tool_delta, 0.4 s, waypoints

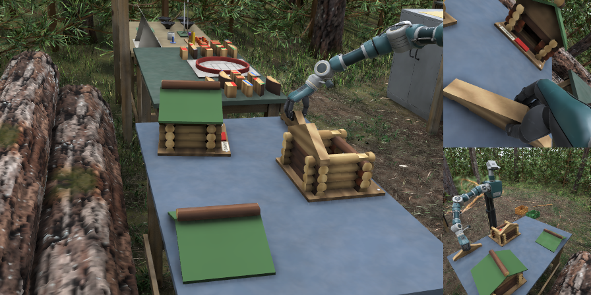R 345 728 1982, -1 100 0, -98 0 -22, 29, tips 15 23 126, 21 66 126, 4 67 126, -13 66 122, -28 65 110. Base. Camera 789, 2 41 91, 100 -4 0

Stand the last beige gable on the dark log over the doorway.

R500500501500500500483t503532488i499484494m500491496r501496499l500498500 B500500500
